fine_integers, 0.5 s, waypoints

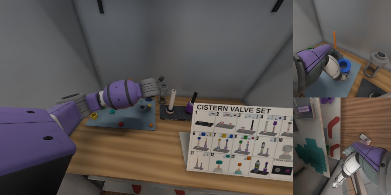R 140 -107 677, 11 99 -12, 17 -14 -97, 96, tips 15 -12 123, 21 106 124, 4 106 125, -13 107 122. L 563 321 968, 52 -8 -85, -15 -99 0, 46, tips 15 -15 125, 24 -76 126, 6 -77 125, -11 -43 56. Base. Head 35 37. Camera 154 50 1337, 65 45 -61, 57 -82 0
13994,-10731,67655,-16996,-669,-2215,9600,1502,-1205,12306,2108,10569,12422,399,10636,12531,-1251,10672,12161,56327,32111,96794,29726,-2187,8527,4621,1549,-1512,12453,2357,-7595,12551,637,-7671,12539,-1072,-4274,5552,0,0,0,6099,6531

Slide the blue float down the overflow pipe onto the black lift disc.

14005,-10716,67656,-16996,-670,-2215,9600,1492,-1200,12307,2112,10562,12425,393,10631,12533,-1256,10666,12164,62548,20606,104589,28057,-5497,9548,3137,1528,-2380,12353,2366,-7121,12451,629,-7281,12399,-1077,-4278,5543,8,-11,0,6093,6531
